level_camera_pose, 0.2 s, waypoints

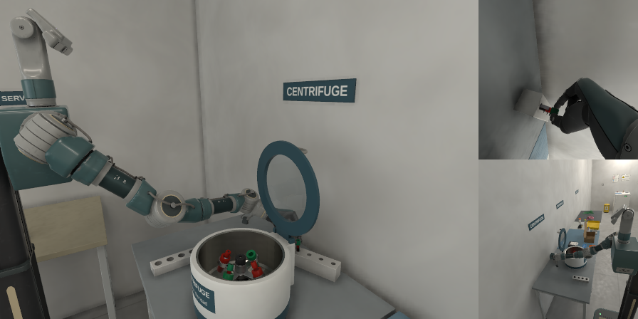R 189 517 860, 46 57 -68, 82 2 57, 2, tips 15 35 124, 16 59 125, 6 44 68, -10 40 60, -21 40 55. Base. Camera 605, -1 25 97, 100 3 0
R547629465546557432582502557002t500500500i500500500m500500500r500500500l500500500 B500500500

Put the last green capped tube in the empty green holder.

R547621465546557432582502557000t501513495i502488496m500500496r500501497l500501498 B500499500
